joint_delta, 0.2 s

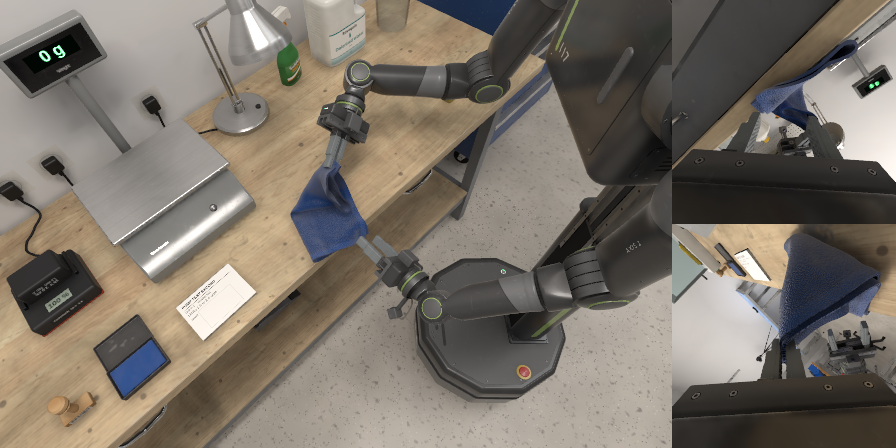R joints 10 10 88 74 -73 56, 522 -101 1044, 31 87 -38, -70 -6 -71, 5. L joints -7 -6 67 104 -54 7, 438 31 921, 65 -76 -4, 54 42 73, 58. Torso joints 940. Camera 444 473 1743, 8 -51 -85, -100 -2 -8

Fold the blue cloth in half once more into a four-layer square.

R499491503490504505499 L499496513490505595500
